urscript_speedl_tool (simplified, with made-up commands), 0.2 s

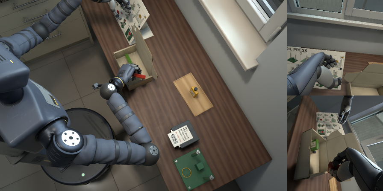R -45 1133 492, 53 83 18, 13 -28 95, 15, tips 15 31 124, 20 61 125, 4 61 125, -12 59 122, -28 58 109. L -95 1053 792, 47 74 -49, -72 0 -69, 44, tips 15 -18 125, 21 -76 125, 4 -76 125, -12 -77 122, -28 -79 110. Camera 1976, 0 95 32, 100 0 0

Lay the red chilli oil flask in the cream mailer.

right: speedl(in_tool([0.047, 0.066, 0.002, -0.14, -0.09, -1.12]), a=5)
right: rq_move(255)
right: set_thumb([-0.006, -0.006, 0.001])
right: set_index([0.000, 0.000, 0.000])
right: set_middle([0.000, 0.000, 0.000])
right: set_ring([0.000, 0.000, 0.000])
right: set_little([0.000, 0.000, 0.000])
left: speedl(in_tool([0.000, 0.000, 0.000, 0.00, 0.00, 0.00]), a=5)
left: rq_move(138)
left: set_thumb([0.000, 0.000, 0.000])
left: set_index([0.000, 0.000, 0.000])
left: set_middle([0.000, 0.000, 0.000])
left: set_ring([0.000, 0.000, 0.000])
left: set_little([0.000, 0.000, 0.000])
